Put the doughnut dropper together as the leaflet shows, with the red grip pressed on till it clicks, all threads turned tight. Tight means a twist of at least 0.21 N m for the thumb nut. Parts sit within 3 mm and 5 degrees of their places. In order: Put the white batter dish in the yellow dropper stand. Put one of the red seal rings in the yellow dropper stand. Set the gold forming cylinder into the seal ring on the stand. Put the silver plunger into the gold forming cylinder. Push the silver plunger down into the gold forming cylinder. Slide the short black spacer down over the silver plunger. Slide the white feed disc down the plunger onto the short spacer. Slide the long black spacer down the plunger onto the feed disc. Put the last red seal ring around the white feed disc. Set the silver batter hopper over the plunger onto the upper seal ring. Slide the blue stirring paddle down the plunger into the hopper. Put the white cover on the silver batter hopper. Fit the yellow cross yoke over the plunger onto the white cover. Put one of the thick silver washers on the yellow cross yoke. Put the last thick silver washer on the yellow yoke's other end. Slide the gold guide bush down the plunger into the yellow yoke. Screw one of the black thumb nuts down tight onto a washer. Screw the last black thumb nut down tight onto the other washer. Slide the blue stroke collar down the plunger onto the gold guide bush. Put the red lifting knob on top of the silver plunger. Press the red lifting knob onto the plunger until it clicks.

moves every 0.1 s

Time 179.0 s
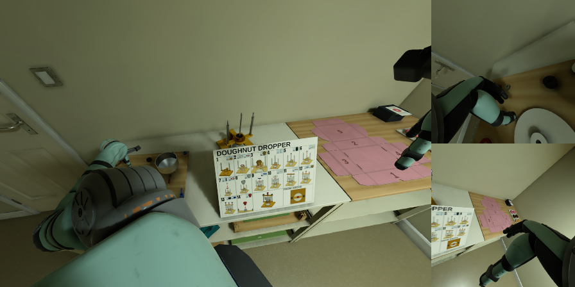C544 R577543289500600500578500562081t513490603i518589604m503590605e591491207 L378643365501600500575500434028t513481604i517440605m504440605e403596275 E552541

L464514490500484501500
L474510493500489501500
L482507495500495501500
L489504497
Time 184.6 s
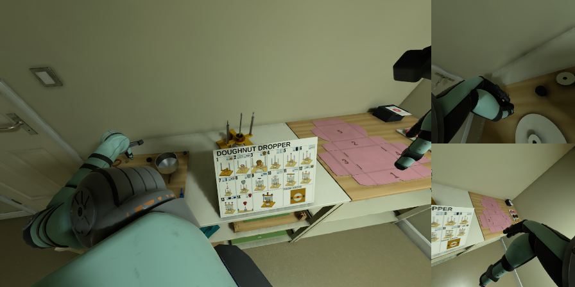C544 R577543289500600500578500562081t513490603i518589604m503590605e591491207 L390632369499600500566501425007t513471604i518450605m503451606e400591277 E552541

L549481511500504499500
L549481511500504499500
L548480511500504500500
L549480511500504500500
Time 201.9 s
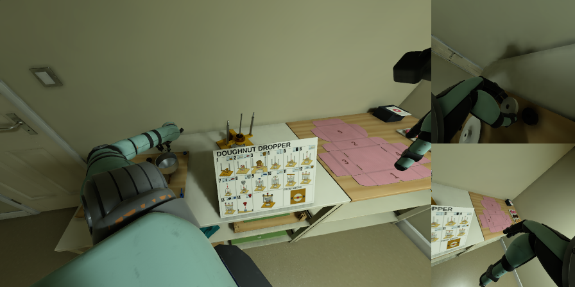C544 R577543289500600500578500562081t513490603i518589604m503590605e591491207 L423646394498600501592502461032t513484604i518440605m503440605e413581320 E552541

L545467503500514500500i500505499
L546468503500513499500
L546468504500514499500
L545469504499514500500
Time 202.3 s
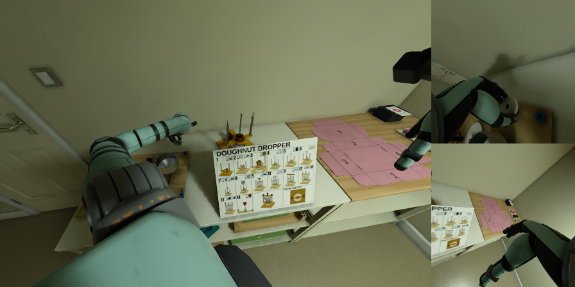C544 R577543289500600500578500562081t513490603i518589604m503590605e591491207 L443632397498600502581502442031t512484604i518440605m503440605e415577325 E552541

L545469503499513500500
L545468502500513499500
L545468503500513499500t501493499
L545469503500513500500t501494499i500504499
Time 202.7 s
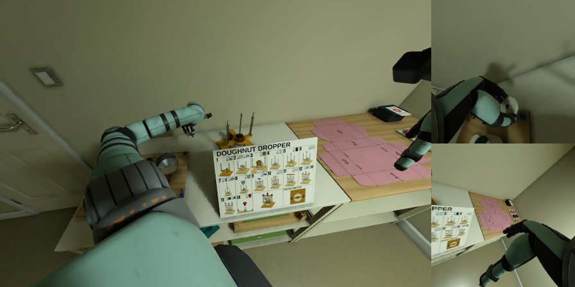C544 R577543289500600500578500562081t513490603i518589604m503590605e591491207 L463619399499600501568502427031t512484604i518440605m503440605e422573333 E552541

L545468503500514500500t501493499
L545469503500514499500t501492499i500505499m500503499
L546471503500513499500
L547473504500509499500
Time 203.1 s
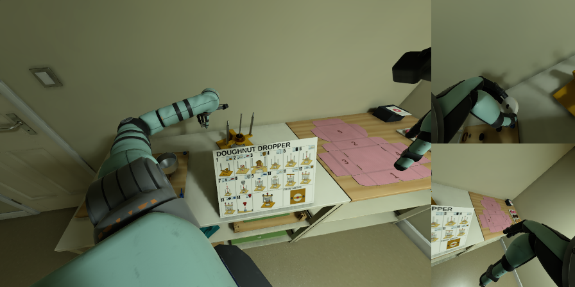C544 R577543289500600500578500562081t513490603i518589604m503590605e591491207 L484606401499600501551502414031t513484604i518440605m503440605e433570341 E552541

L548474505500505499500t500492499
L550477504500503499500
L550478504
L548480503501501500500
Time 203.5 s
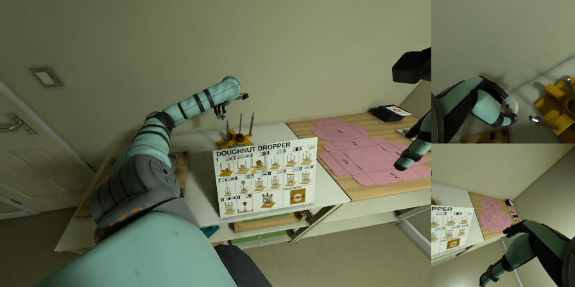C544 R577543289500600500578500562081t513490603i518589604m503590605e591491207 L505597404499600501547501412031t512484604i518440605m503440605e452570348 E552541

L545483501501502500500
L535487498
L523492496
L513495496
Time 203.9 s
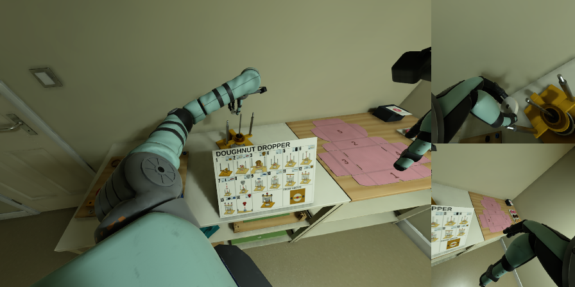C544 R576543289500600500578500562081t513490603i518589604m503590605e590491207 L521592404498600501546502411031t512484604i518440605m503440605e467570351 E552541

L507497496501501499500t501495499i499503499m501502499
hold
hold
L500498498i500503500m500502500
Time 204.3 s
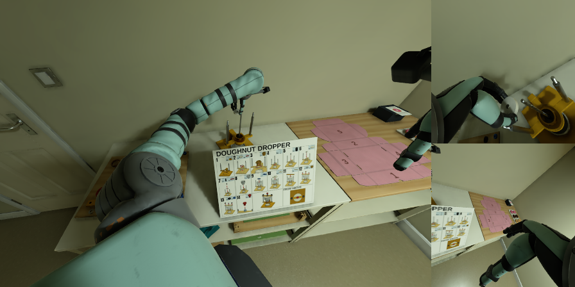C544 R576543289500600500578500562081t513490603i518589604m503590605e590491207 L523592404499600502545502411032t513484604i517440605m504440605e469570351 E552541

hold
hold
hold
hold
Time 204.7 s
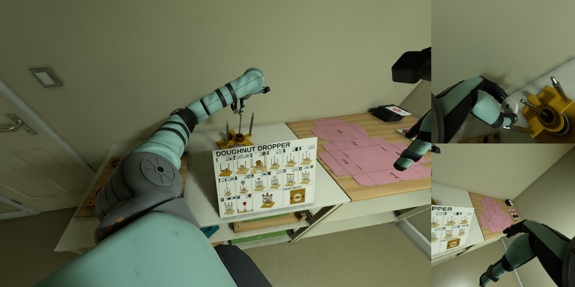C544 R576543289500600500578500562081t513490603i518589604m503590605e590491207 L523592404499600502545502411032t513484604i518440605m503440605e469570351 E552541

L506500501499500500500
L512502504499500501500
L512502504
L509501503
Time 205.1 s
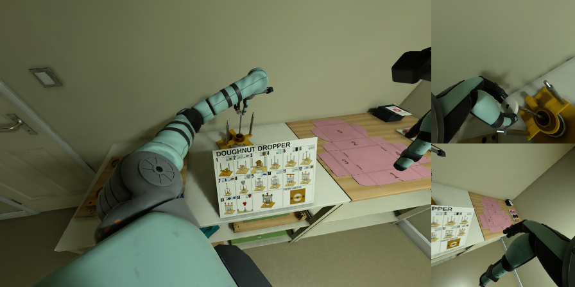C544 R576543289500600500578500562081t513490603i518589604m503590605e590491207 L527593406498600501545501411032t513484604i518440605m503440605e474570350 E552541

L505499502
L503499500500500500500
L501500498
L500501498
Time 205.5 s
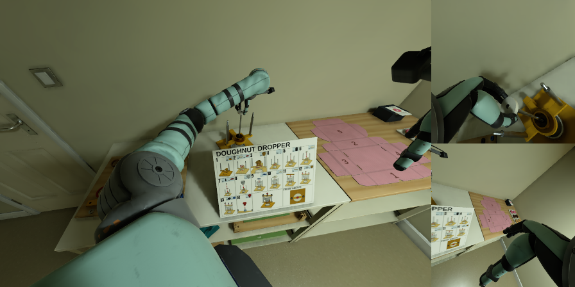C544 R576543289500600500578500562081t513490603i518589604m503590605e590491207 L529594407498600500545501411032t513484604i518440605m503440605e476570350 E552541

L500502498
L500502498
L499502499
L499502498
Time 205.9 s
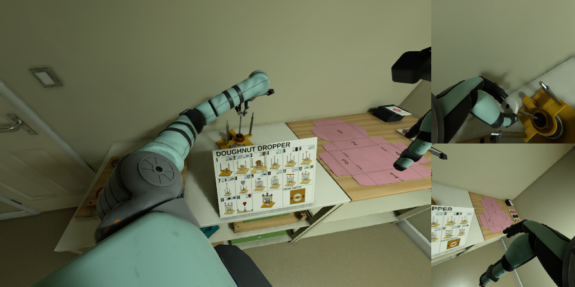C544 R576543289500600500578500562081t513490603i518589604m503590605e590491207 L529596407498600501545501411032t513484604i518440605m503440605e476571350 E552541

hold
hold
hold
L499501498502500496500t499495499i500504499
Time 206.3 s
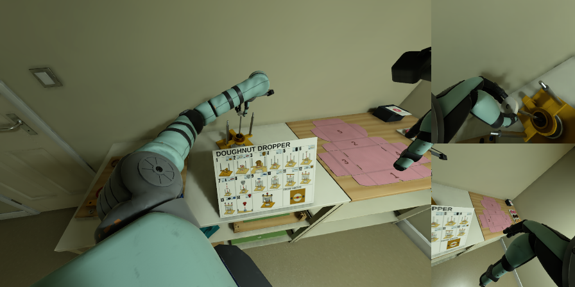C544 R576543289500600500578500562081t513490603i518589604m503590605e590491207 L529596407499600501545501411032t513484604i518440605m503440605e476571350 E552541

L498505498505500491500
L498508498506500488500
L497509497507500485500
L497511497508500484500
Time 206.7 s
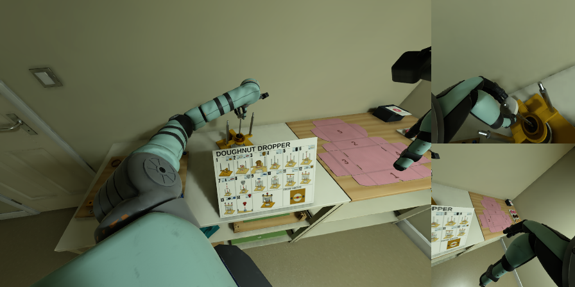C544 R576543289500600500578500562081t513490603i518589604m503590605e590491207 L528601407519598511545502411032t512484604i518440605m503440605e466575349 E552541

L497512497508501485500
L498519497505501488500t501493500m500503499
L499528498503500493500t502494500
L500536499t501493499
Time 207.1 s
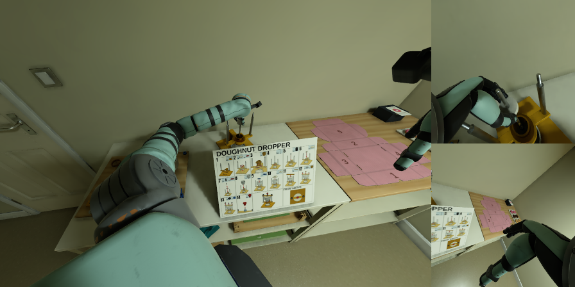C544 R576543289500600500578500562081t513490603i518589604m503590605e591491207 L528612407533593518545502411031t512484605i518440605m503441605e458580346 E552541

L500539499t501492499i499505499
L500535499t501494499i499503499m500502499
L500529498i499503500
L500522498
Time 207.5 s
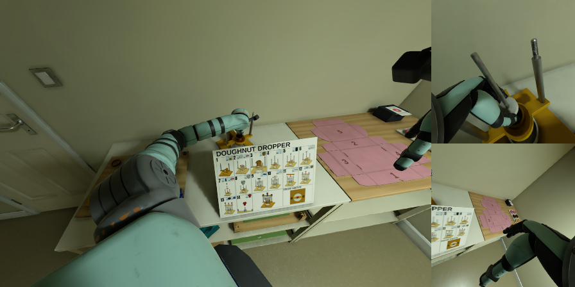C544 R576543289500600500578500562081t513490603i518589604m503590605e591491207 L528627407532593518545501411031t513484604i517440605m503440604e458587343 E552541

L500515499
L499509499
L499505498501500499500
L500502498
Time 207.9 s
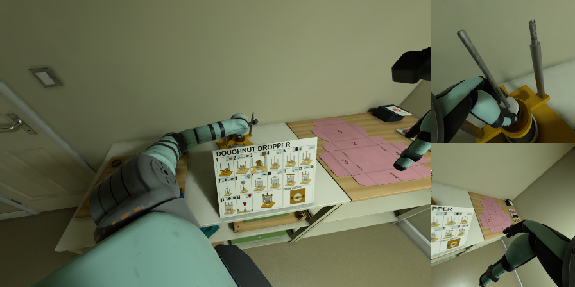C544 R576543289500600500578500562081t513490603i518589604m503590605e590491207 L528631407533593518545502411031t513484604i517440605m503440604e458589342 E552541

L500499499500500500500
hold
Lt499495499i500504499m501502500
Lt499496500i500503499m501501500
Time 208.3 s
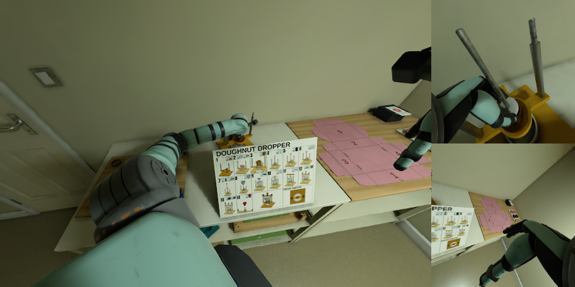C544 R576543289500600500578500562081t513490603i518589604m503590605e591491207 L528632407533593518545502411031t512485604i517440605m503440605e458589342 E552541

Lt500499500i500501500m500501500
Lt501500500i500499500m499500500
Lt501501500i500498500m499499500
Lt501502500i500497500m500497500
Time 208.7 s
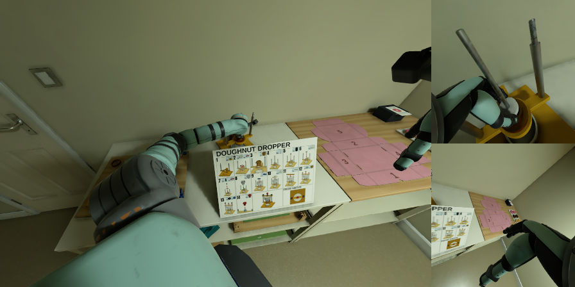C544 R576543289500600500578500562081t513490603i518589604m503590605e591491207 L528631407533593518545502411034t513486605i517439605m503440605e458589342 E552541

Lt500502500i500497500m500497500
Lt500505500i500493500m500494500
Lt500503500m500494500
hold
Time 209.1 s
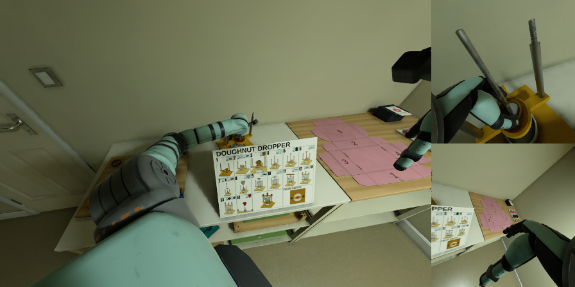C544 R576543289500600500578500562081t513490603i518589604m503590605e590491207 L528631407533593518545502411044t513490605i517432605m503433605e458589342 E552541

hold
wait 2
L500495498
L500481498
L500464499
